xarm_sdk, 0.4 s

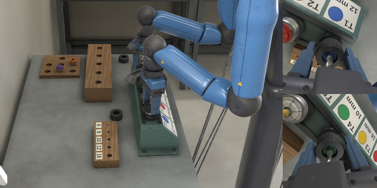R 344 -192 159, 0 0 -100, -93 37 0, 56. L 310 60 160, 0 0 -100, -42 91 0, 56. Base. Camera 322 1204 947, 2 -84 -54, -100 -4 4
right.set_servo_cartesian([343.9, -191.8, 158.7, 179.9, -0.3, -112.0])
right.set_gripper_position(509)
left.set_servo_cartesian([310.3, 59.9, 159.6, -179.8, 0.0, -155.0])
left.set_gripper_position(508)
base.move(0.0, 0.0, 0.0)

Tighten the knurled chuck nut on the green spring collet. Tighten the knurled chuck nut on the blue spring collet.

right.set_servo_cartesian([344.1, -191.7, 158.1, 179.9, -0.3, -60.7])
left.set_servo_cartesian([310.5, 59.9, 159.5, -179.8, 0.0, -108.4])
base.move(0.0, -0.1, 0.0)
